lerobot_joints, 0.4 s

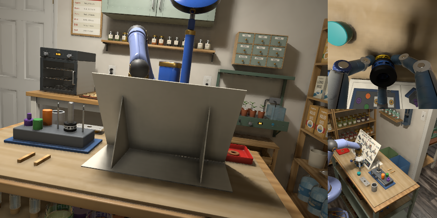R joints 11 22 44 109 -18 56 -44, 440 177 41, 1 0 -100, 9 100 0, 35, tips 0 -24 147, 22 13 146, -23 13 147. Torso joints 499. Base. Camera 1144 658 313, -87 -45 -18, -47 88 11
{"j1.pos": 10.9, "j2.pos": 21.9, "j3.pos": 43.7, "j4.pos": 108.6, "j5.pos": -18.3, "j6.pos": 56.3, "j7.pos": -43.7, "grip.pos": 25, "thumb_x.pos": 0.0, "thumb_y.pos": -23.9, "thumb_z.pos": 146.7, "index_x.pos": 22.4, "index_y.pos": 13.4, "index_z.pos": 146.5, "middle_x.pos": -23.1, "middle_y.pos": 13.5, "middle_z.pos": 146.7, "t1.pos": 498.8, "forward.pos": 0.0, "left.pos": 0.0, "turn_left.pos": 0.0}

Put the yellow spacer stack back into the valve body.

{"j1.pos": 15.6, "j2.pos": 21.3, "j3.pos": 43.4, "j4.pos": 96.7, "j5.pos": -15.7, "j6.pos": 68.0, "j7.pos": -52.3, "grip.pos": 14, "thumb_x.pos": 0.0, "thumb_y.pos": -12.9, "thumb_z.pos": 142.4, "index_x.pos": 9.0, "index_y.pos": 4.7, "index_z.pos": 140.9, "middle_x.pos": -8.0, "middle_y.pos": 4.8, "middle_z.pos": 140.1, "t1.pos": 498.8, "forward.pos": -0.1, "left.pos": 0.0, "turn_left.pos": 0.0}
